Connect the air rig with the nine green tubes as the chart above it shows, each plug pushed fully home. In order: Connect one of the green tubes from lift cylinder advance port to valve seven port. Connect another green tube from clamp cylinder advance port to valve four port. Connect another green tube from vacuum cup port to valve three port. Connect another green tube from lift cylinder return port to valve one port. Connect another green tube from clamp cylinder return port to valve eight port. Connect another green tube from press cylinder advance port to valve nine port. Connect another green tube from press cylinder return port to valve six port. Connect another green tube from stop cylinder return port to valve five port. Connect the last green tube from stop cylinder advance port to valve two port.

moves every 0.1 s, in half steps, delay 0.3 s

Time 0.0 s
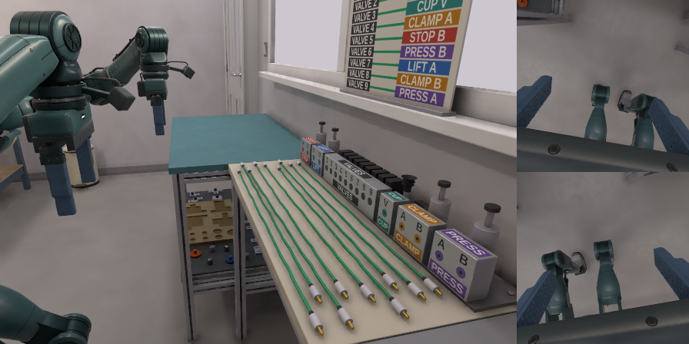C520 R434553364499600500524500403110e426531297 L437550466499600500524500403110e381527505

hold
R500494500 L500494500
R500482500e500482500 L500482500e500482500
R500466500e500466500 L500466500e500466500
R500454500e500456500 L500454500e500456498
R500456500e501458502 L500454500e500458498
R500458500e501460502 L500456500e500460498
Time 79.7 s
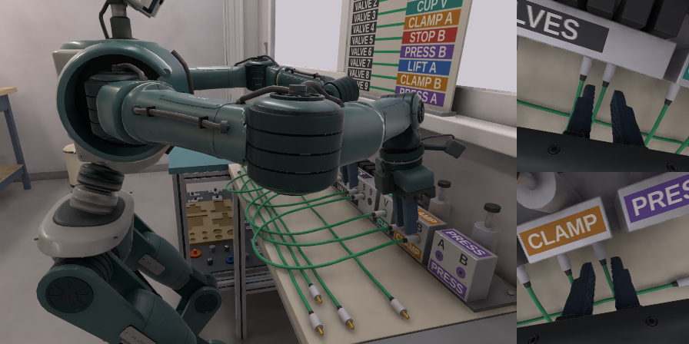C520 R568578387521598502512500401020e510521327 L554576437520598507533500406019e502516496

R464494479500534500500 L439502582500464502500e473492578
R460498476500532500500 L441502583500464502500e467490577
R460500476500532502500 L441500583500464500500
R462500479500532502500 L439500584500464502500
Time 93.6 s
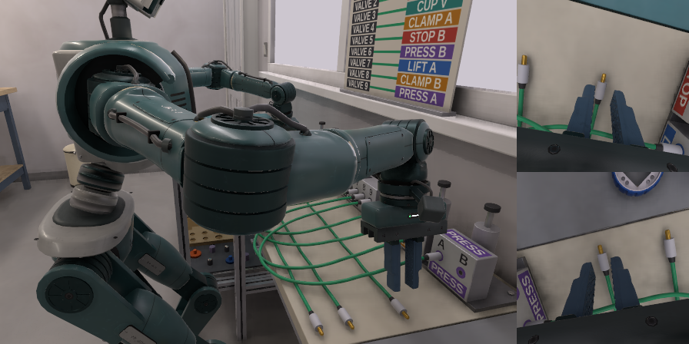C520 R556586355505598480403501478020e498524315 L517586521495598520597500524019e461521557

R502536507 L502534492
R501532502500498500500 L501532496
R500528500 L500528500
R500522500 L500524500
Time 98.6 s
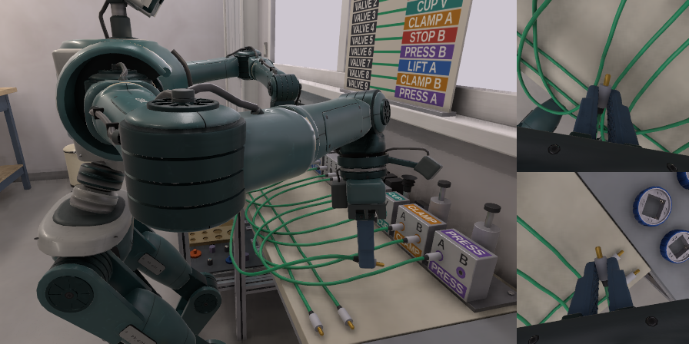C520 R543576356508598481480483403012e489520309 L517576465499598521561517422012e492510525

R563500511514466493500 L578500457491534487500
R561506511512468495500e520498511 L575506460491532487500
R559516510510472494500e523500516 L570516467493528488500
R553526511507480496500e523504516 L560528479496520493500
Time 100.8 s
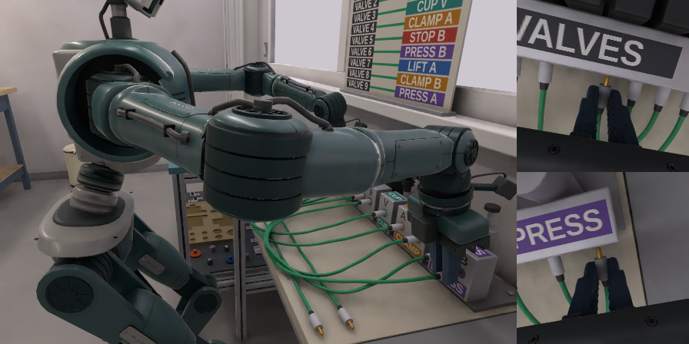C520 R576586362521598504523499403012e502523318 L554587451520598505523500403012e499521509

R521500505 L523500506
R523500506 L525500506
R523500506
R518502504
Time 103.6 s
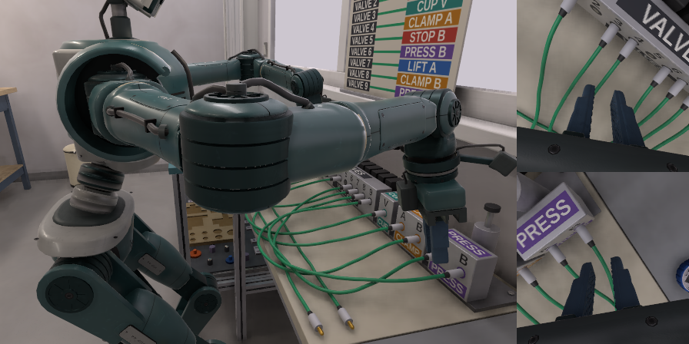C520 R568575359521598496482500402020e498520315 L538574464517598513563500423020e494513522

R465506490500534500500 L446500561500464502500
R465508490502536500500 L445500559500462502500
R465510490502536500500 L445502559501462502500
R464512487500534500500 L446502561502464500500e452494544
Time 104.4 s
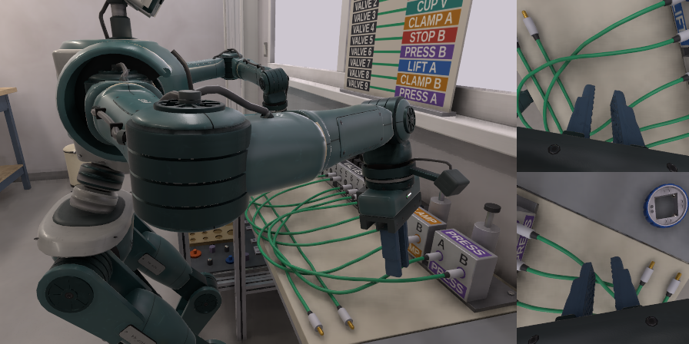C520 R552578354516598486433500426020e490521309 L514574491507598520595499469020e476512546

R463518491502534500500 L450526554500462500500
R464518489500534500500 L453532550500464502500
R464518489500536500500 L456538547500466500500
R469516491500532500500 L462536538500472500500
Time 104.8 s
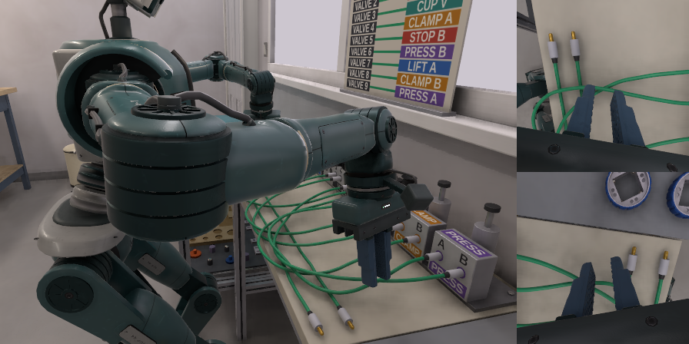C520 R543581352511598483416500446020e486521307 L502577504501598521600499497020e463514555

R475512494500526500500 L475526529500478500500
R482510496500518500500 L486514517502486500500
L494506507
hold
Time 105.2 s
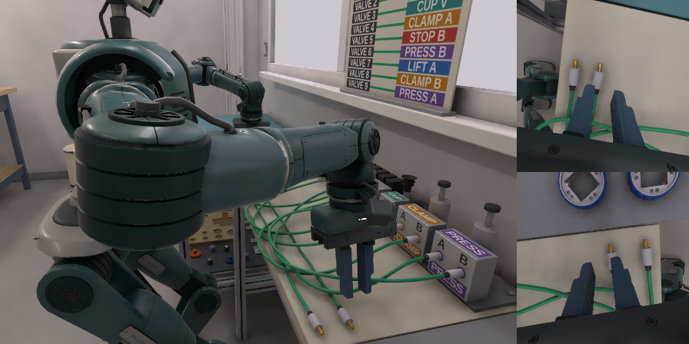C520 R536585350507598480405501469020e482522306 L493585514496598520598500521020e450519561

L500500500
hold
R500508502 L500508498498500501500
R496522507500500502500 L501522494498498501500
R496532509 L502532492e513504497
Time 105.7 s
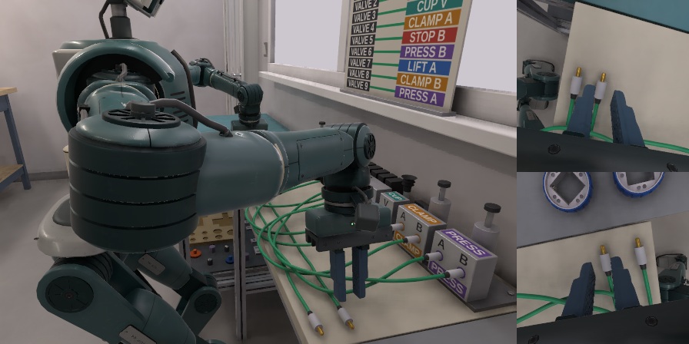C520 R534586350506598480403500475020e482522305 L492586515495598521597500525020e448520562

R499534506 L501532494
R500530502 L500528498
R500524500 L500524500
R500520500 L500520500
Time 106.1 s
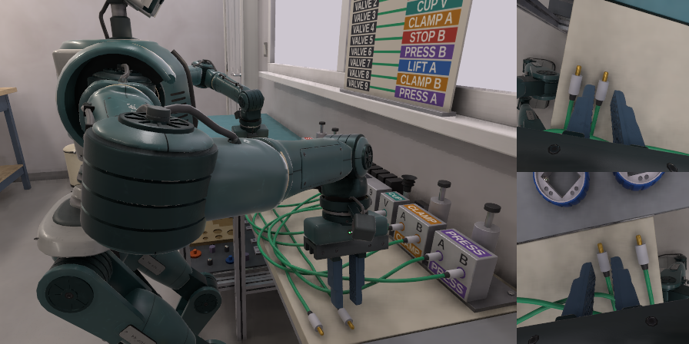C520 R534591351505598480403500475020e483523306 L492591514494598520597501526020e449521561

R500516500 L500516500
R500510500 L500512500
R500504500
hold
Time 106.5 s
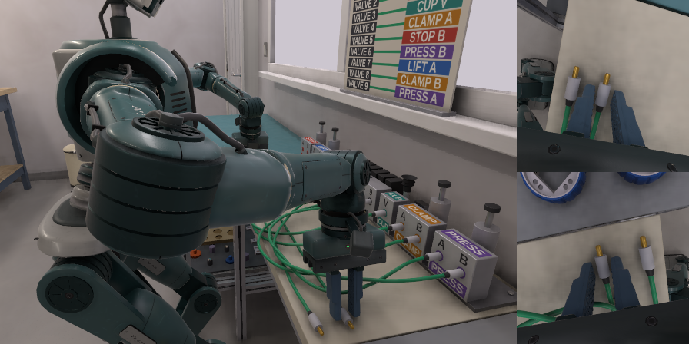C520 R534596351505598480403500475020e484524306 L492596514494598520597501526020e450522561

hold
R500500500500502500480 L500502500500500500480
hold
hold
hold
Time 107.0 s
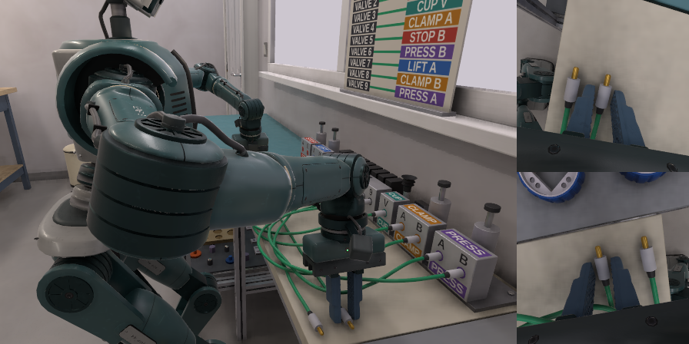C520 R534597351505598480403500475020e484524307 L492597514494598520597501526020e451523561

hold
hold
R500490500 L500492500
R500472502 L500474498
R490456500500500502500 L491454496500500502500
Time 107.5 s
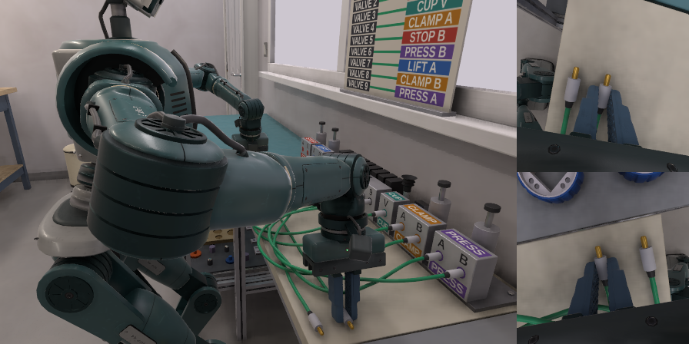C520 R534597351505598480403500475012e484524307 L492597514494598520597501526011e451523561

R472448495498500510500 L475446492498500510500
R445450489496500518500 L452450486496500518500
R420460481493500527500 L427460480493502527500
R403466475492502533500e484496496 L411468479492502533500e487488503
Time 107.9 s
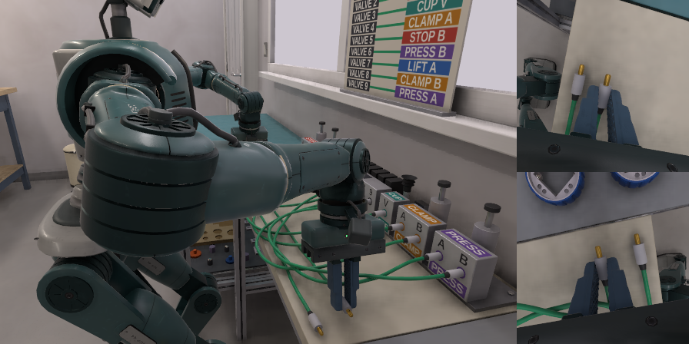C520 R532590351503598480403498475012e483523306 L490590513493598519597502526011e450521561

R397468473489502536500e468494488 L405470477491502537500e487488503
R402472479492500533500 L411470477492502535500
R413474485493500531500 L422472475493502531500
R433478496492496525500 L443478472494508525500
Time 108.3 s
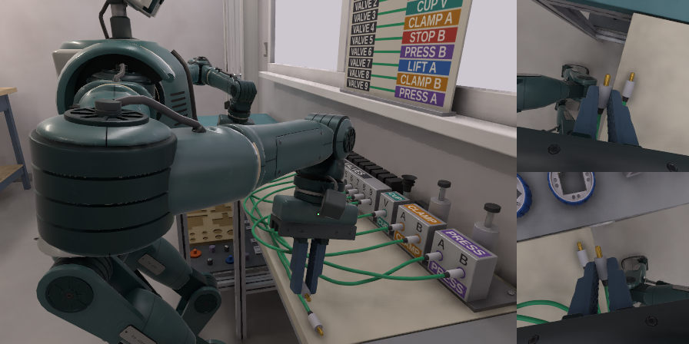C520 R514581347483595475406477476012e477521303 L474581509473595514594523524011e446518562

R455484510493486519500 L468484470497518520500
R474490523494476515500 L490490473499526514500
R488494532497470514500 L504492476497530512500e561492476
R504496544500470508500e564494526 L518494486496530507500e549478477
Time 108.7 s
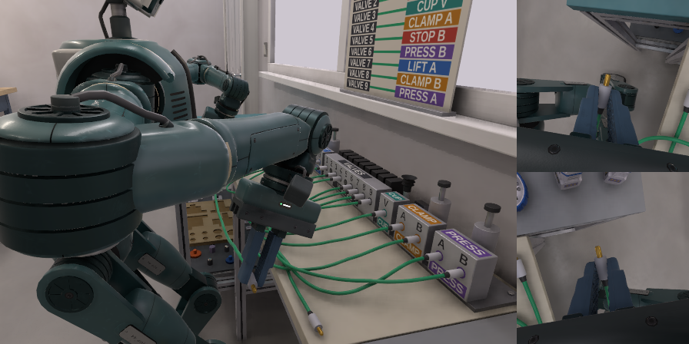C520 R497575345466589469413458475012e472520302 L459575503455588512588543518011e446518562

R516498561506472499500e574486534 L532498495494526499500e530476485
R529498577510474494500e580486544 L545500509492526492500
R535502585512472495500 L553502521493530488500
R543502588514468495500 L558502526493532488500
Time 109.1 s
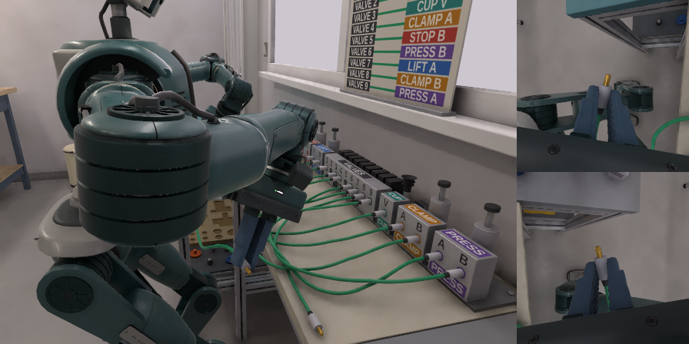C520 R496574354467586460424451458012e483521306 L461574499452585521587549498011e459515557

R544504591514466495500e578486570 L559504527493532488500
R542504590514468495500e568476570 L559504527493532488500
R542502590514468493500e557480569 L559502528493534488500
R542502590514468493500 L558502526491534487500
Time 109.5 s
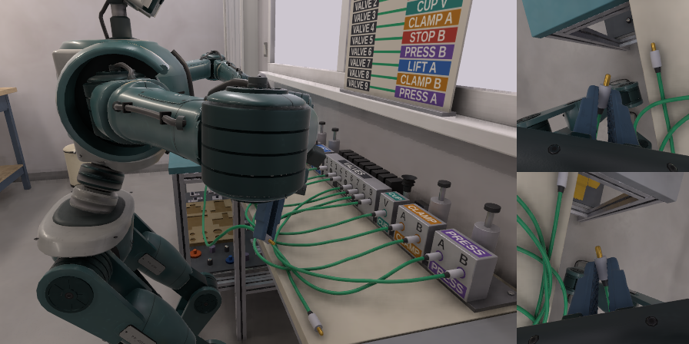C520 R504574372480590461434458437012e501519318 L473574503464590525587542475011e460513557

R544500591514468493500 L558502526491532487500
R544502591514466493500 L559502527493532488500e486496507
R542502590514466495500 L558502526493532488500e489496504
R542502590514468495500 L558502524493534488500e489498504
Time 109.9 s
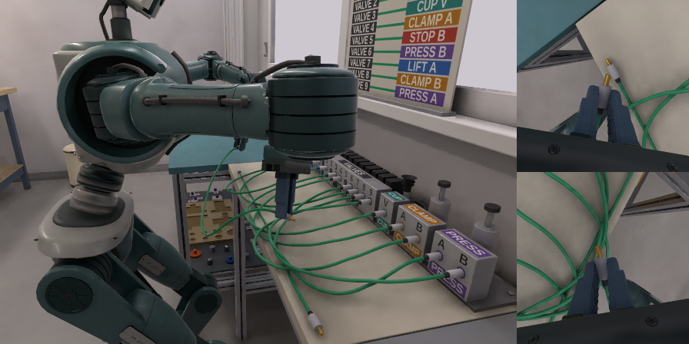C520 R514575392493594467450468419012e515515334 L486575509479594525581531450011e457514558

R542502590514468493500 L558502524493534488500
R542502590514468493500 L558502524492532490500
R542502590514468493500 L558500524490532489500
R542502590514466493500 L558500524491534487500
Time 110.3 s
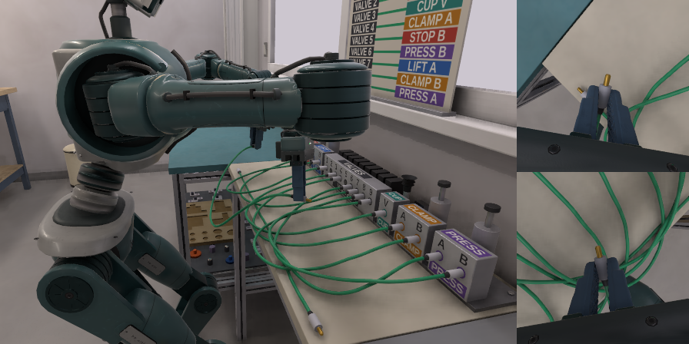C520 R523575413504597476471478407012e523515349 L499576515494597523568521430011e455513559

R542500592514466493500 L558500524493534488500
R542502592514468493500 L558502522493532488500
R542502590514468493500 L558502522493532488500
R542508582512470495500 L556506522493530488500
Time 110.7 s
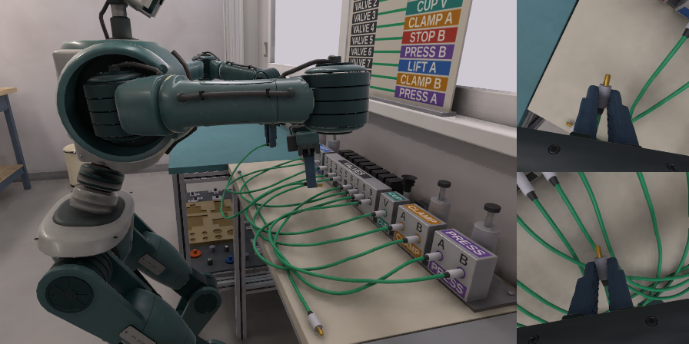C520 R533576433514598488496489401012e527516363 L512576520507598516549511414011e452515560

R541516569510476494500 L553516519494524490500
R540528549507482496500 L548528516495518495500
R537540525 L538538511
R531540509 L527536507500502498500
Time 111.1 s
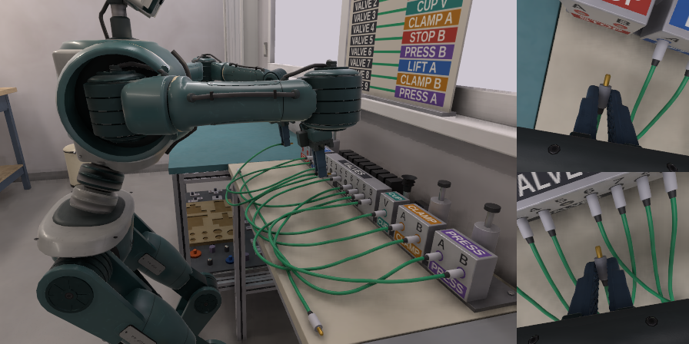C520 R542577452519598501518497402012e528518375 L525577525518598508529502404011e451516561

R522528503 L519528505
R512516501 L510516502
L504506501
hold
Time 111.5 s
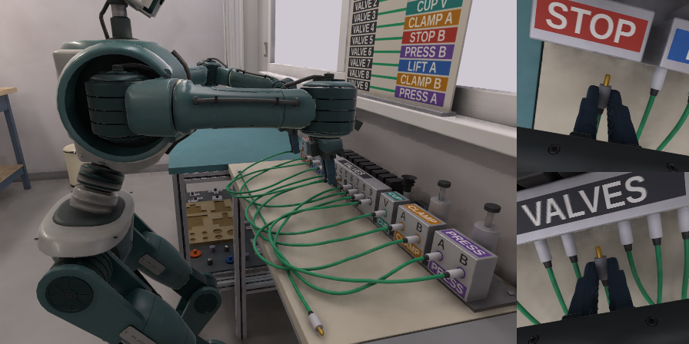C520 R549585458520598504524499403012e528522381 L533585527520598505523500403011e455520559

R500500500
hold
hold
hold
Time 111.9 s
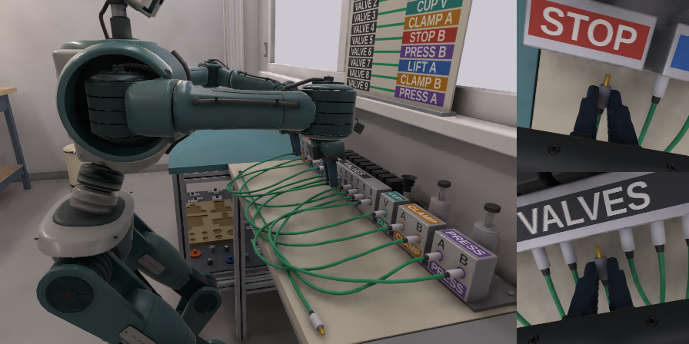C520 R550586458520598504524499403012e528523381 L534586527520598505523500403011e456521559

R506500501 L506500501
R510500502 L510502502
R512502503 L512502503
R512500503 L512500503
